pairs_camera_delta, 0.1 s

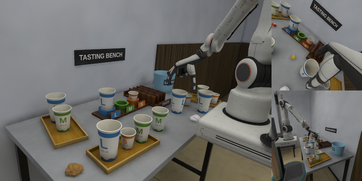R 265 -32 1100, -8 95 31, -83 -24 50, 129, tips 21 -9 177, 34 142 178, 9 142 178, -14 57 94, -30 56 84. Base. Camera 1271, 7 -95 -31

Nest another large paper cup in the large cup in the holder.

position x=+1 y=+2 z=+1 rotation rx=-0.4 ry=+0.1 rz=-0.7 grip=-1 thumb thumb_x=+0 thumb_y=+0 thumb_z=+0 middle middle_x=+0 middle_y=+0 middle_z=-1 ring ring_x=+0 ring_y=+0 ring_z=-1 little little_x=+0 little_y=+1 little_z=-1 | base forward=+0 left=+0 turn_left=+0.0
